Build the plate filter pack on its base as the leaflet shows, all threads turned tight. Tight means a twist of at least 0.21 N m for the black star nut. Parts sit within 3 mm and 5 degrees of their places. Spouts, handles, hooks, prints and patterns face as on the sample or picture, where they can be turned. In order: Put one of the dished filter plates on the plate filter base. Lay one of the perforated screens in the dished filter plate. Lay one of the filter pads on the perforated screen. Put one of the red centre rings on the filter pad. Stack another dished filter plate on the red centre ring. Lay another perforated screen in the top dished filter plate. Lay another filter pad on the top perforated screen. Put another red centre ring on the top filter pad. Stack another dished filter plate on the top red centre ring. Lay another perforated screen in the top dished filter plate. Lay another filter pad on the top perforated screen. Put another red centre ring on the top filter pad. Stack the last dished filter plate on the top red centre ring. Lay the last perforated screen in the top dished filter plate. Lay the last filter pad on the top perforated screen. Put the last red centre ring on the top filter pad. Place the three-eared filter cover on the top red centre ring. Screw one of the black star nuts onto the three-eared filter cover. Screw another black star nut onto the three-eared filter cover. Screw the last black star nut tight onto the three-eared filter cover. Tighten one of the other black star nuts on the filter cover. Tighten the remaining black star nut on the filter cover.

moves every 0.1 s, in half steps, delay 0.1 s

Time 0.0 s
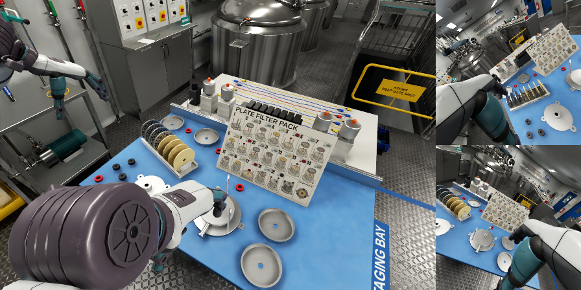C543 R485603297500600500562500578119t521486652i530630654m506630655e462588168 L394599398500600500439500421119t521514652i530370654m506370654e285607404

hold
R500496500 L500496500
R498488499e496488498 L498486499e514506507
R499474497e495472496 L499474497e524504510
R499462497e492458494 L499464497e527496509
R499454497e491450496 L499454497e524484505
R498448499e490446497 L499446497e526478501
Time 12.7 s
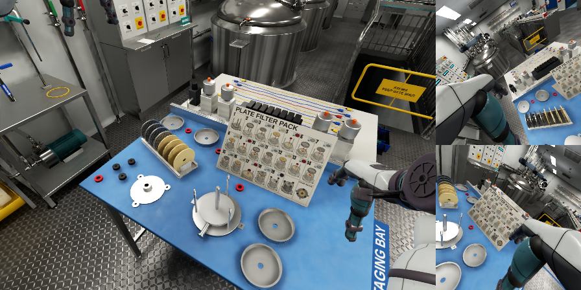C543 R574612320499600501516500599119t521486652i530630654m506630655e531597197 L410547421500600500452500412119t521514652i530370654m506370654e313568409

Re502498505
Re501500503
Re499500502
R500500500e500500500
hold
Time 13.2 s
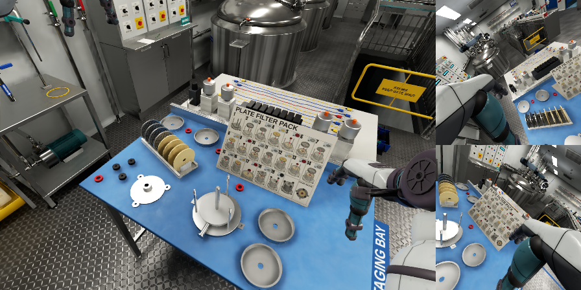C543 R574612320500600500516500599119t521486652i530630654m506630655e531597198 L410547421500600500452500412119t521514652i530370654m506370654e313568409

Re499500502
hold
Ri500501500
Rt500494498i500507497m500503498
Rt498484493i500517491m500512493
Rt499476486i500525484m500519487
Rt501476481i500524482m500527480
Rt504485487i500516484m500518485
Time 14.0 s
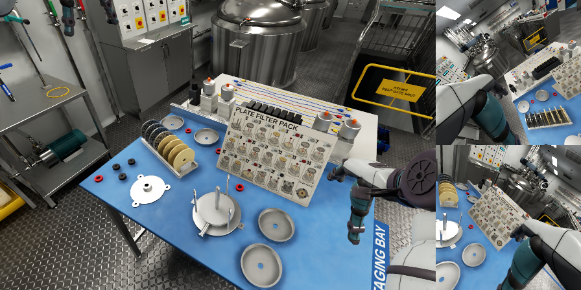C543 R574612320500600500516500599119t520471645i530644647m506641648e531597198 L410547421500600500452500412119t521514652i530370654m506370654e313568409

Rt502492491i500508490m500510491
Rt499497496i500504495m500503496
hold
Rt499503501i500496504m500497503 L501504503500498500500
Rt500506505i500492507m500493507 L499512511501494498500e478496496
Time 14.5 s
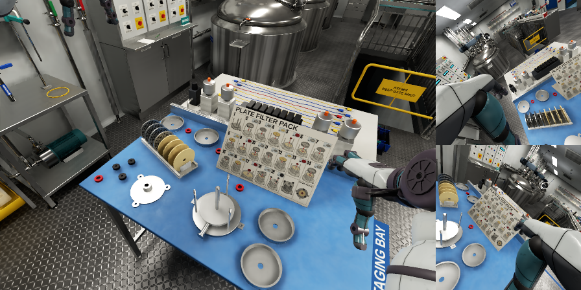C543 R574612320500600500516500599119t522456630i530660631m506660632e531597198 L410547421500600500452500412119t521514652i530370654m506370654e313568409

Rt500509509i500489510m500490510 L497530521501486494500e455494492
Rt500511509i500492507m500489509 L494560530501476489500e427492485
R494500499500498500500t500507506i500495504m500495504 L494590535501470485500e414496481
R482506496500494500500t500502502i500496503m500496503 L492610539502466483500e416506481
R470520492500490500500 L493616537502464481500e434528490
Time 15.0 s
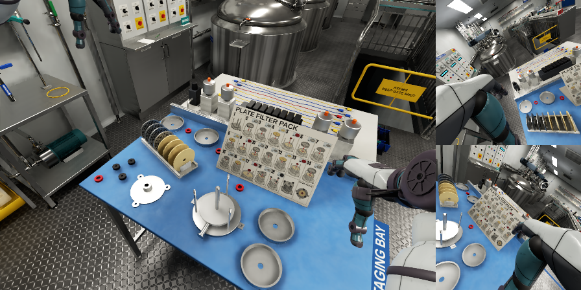C543 R574612320500600500515500599119t521467640i530648641m506648643e531597197 L410558427506600501466503406119t521514652i530370654m506370654e301567406

R461552490498486499500t500501500 L494620535502462481500e455550501
R454582489500482500500 L495622533502462483500e471560506
R452598488500478500500t500503501 L497618534503464484500e475558506
R452604488500478500500t500501500i500498501m500498500 L498620532503464484500e479558506
R452602490500478500500t500501500i500499500m500499500 L496618531503464484500e486554506
